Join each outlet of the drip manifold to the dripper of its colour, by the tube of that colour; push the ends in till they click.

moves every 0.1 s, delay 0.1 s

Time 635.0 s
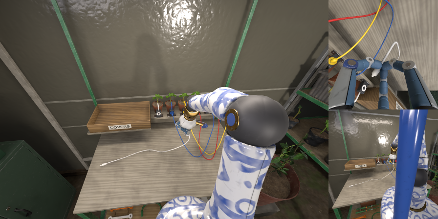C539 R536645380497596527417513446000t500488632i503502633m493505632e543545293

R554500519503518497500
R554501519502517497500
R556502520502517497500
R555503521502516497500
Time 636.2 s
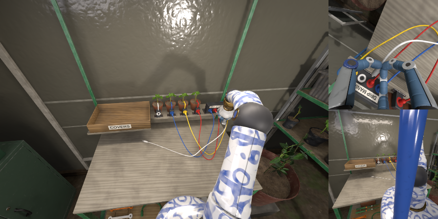C539 R604652408517595528402520491000t500488632i503502633m493505632e565571319

R504508511
R501504506t500521482i472483467m524485472
Rt500518486i475485473m521487478
Rt500515490i479487480m517489484
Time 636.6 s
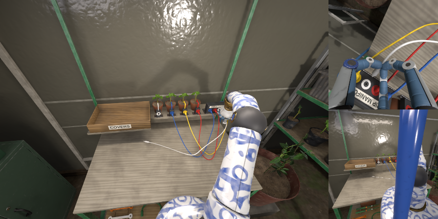C539 R606656412518594528403521491000t500488632i503502633m493505632e567574322

Rt500511492i483490485m513492488
hold
Rt500512492
R499497506
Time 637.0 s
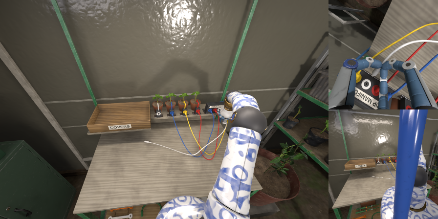C539 R606655412518594528403521491000t500488633i503502633m493505632e566574321

R498493516500499500500
R497493521
R498495519499499499500
R499498514
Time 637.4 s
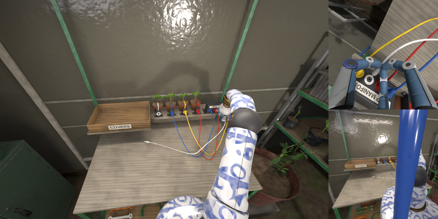C539 R605653419517594528403521490000t500488633i503502634m493505632e566581327

R498501511
R498502508
R498503506
R498503506t500513491i482489483m514491487
